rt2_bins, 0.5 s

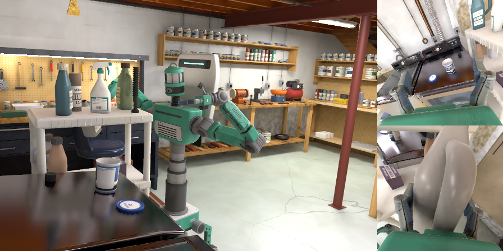R 551 -257 234, 76 50 -41, 55 -83 0, 94. L 413 511 426, 99 -13 -7, -14 -97 -19, 116. Base. Camera 1477 1678 629, -67 -72 -20, -74 67 5

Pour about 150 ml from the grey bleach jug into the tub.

0 128 128 128 128 129 127 70 128 128 128 128 128 128 0 128 128 128
